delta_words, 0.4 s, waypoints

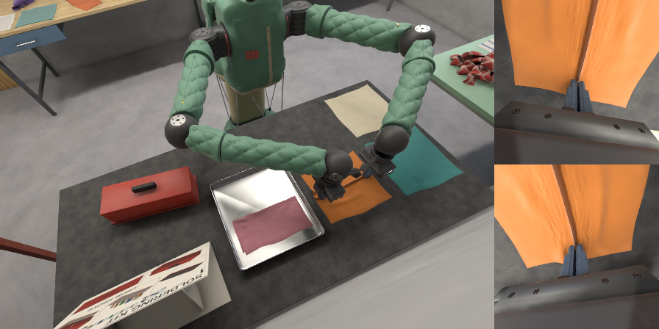R 214 792 355, 0 100 0, 41 0 -91, 2. L 393 792 437, 0 100 0, -41 0 91, 2. Base. Camera 805, -6 84 53, 100 8 0

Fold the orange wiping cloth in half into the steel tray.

R up 26 tipaway 0 open 1 L up 25 tipaway 0 open 1 B500500500
